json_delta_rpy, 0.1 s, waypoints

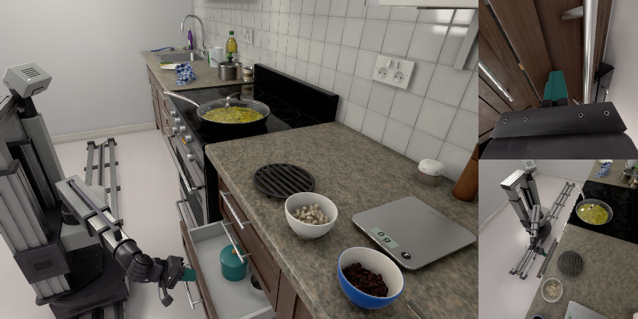R 417 -528 74, 83 -8 -55, -55 1 -84, 0. Base. Camera 313 -1168 905, 35 79 -50, 91 -41 0

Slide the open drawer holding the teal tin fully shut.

{"arm": {"position": {"x": 45.7, "y": -0.6, "z": -0.1}, "rotation": {"roll": -2.2, "pitch": -0.1, "yaw": 1.5}}, "base": {"forward": 0.0, "left": 0.7, "turn_left": 0.0}}
